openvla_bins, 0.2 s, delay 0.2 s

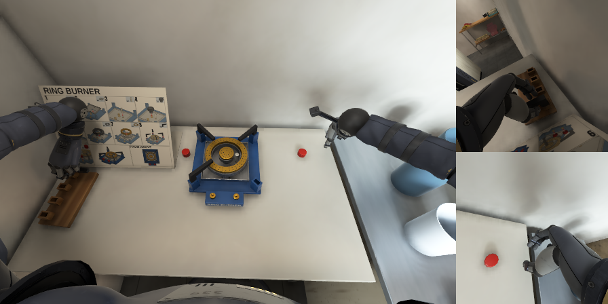R 372 -43 741, 0 59 81, 52 -69 50, 32, tips 15 23 124, 24 70 125, 7 71 126, -10 40 66, -22 39 60. L -548 56 687, -31 53 79, 11 -81 58, 23, tips 15 -28 125, 24 -66 126, 6 -66 126, -10 -40 66, -22 -39 60. Base. Head 6 54. Camera 671, 0 -58 -81

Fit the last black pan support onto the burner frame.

128 128 128 128 128 128 85 128 128 128 128 128 128 128 128 128 128 128 128 128 128 128 128 128 128 128 128 128 43 128 123 128 128 133 128 128 133 128 128 128 128 128 128 128 128 128 128 128 128
